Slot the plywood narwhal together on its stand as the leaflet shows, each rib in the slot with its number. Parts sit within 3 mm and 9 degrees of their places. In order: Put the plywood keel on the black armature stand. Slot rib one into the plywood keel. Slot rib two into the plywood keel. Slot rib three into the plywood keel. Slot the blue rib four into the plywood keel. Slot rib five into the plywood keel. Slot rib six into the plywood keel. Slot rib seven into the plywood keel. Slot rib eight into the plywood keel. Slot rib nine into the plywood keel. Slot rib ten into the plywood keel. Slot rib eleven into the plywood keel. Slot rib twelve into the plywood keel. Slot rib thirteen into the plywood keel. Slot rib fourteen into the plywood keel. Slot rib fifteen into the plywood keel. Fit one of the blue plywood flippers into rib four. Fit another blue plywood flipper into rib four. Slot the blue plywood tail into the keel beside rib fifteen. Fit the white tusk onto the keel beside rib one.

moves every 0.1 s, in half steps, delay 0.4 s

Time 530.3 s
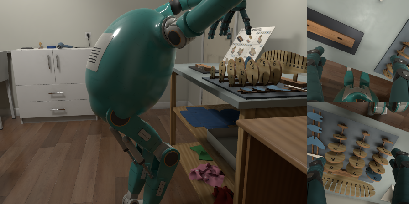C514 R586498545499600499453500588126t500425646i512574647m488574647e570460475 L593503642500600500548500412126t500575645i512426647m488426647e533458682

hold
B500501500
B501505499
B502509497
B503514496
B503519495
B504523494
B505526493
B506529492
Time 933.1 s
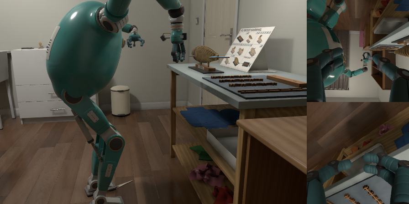C514 R525534565503600500539499592022t500480630i512518630m488518630e479442514 L468516741514546412599499515060t500539646i512462647m488462646e392469769

R494600519505496511500
R494600519505496511500
R493600518503496510500
R495594516503496510500
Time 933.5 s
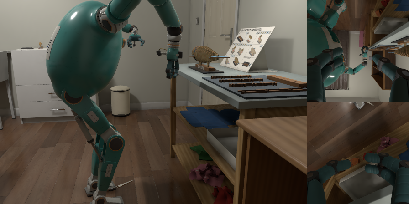C514 R519555568491600503536500593024t500479630i512520630m488520630e491455514 L469516741514546412599499515060t500539646i512462647m488462646e392469769

R496580515504496509500e526570518
R495556511502498506500e519544516
R498534507501498502500
R500516503
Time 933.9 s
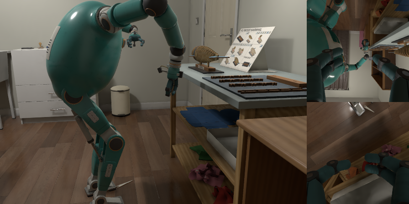C514 R517579573481598506532500595024t500479630i512520630m488520630e502479516 L469516741514546412599499515060t500539646i512462647m488462646e392469769

R502502499500500500500
R500500500
hold
hold
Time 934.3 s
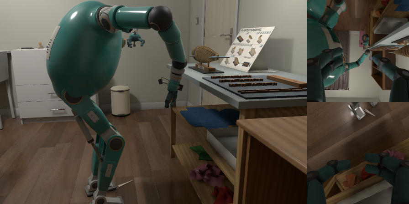C514 R516590575477597507531500595024t500479630i512520630m488520630e505486518 L469516741514546412599499515060t500539646i512462647m488462646e392469769

R500504500 L500506500
R497514500e499516498 L500516500e503510500
R497524500500500503500e499528496 L500524500e504514499
R497530500e500534497 L500530500498500501500e507516500
R500532500e502534499 L500534500e507516500
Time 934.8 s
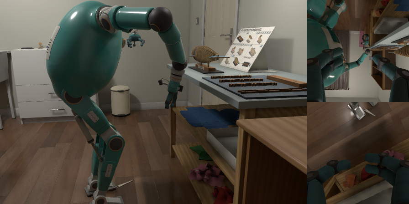C514 R516591575477597507531500595024t500479630i512520630m488520630e505486519 L469516741514546412599499515060t500539646i512462647m488462646e392469769

R499542498e502540499 L500542500e507522500
R499548498e502546499 L499548498e509526499
R503542500e504542499 L500542500e510518497
R503540500e503540500 L500538500e512514496
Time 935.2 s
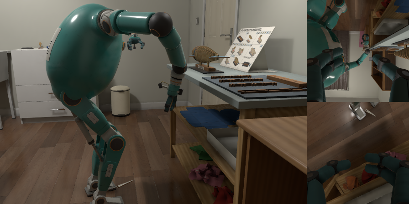C514 R515596575476597507531500595024t500479630i512520630m488520630e505492518 L469521741514546412599500515060t500539646i512462647m488462646e393472770

R501540502e503540500 L500538500e512516496
R500536500e503536500 L500536500e512516496
R500534500e503532500 L500534500e510516497
R500530500e503530500 L500530500e509516499
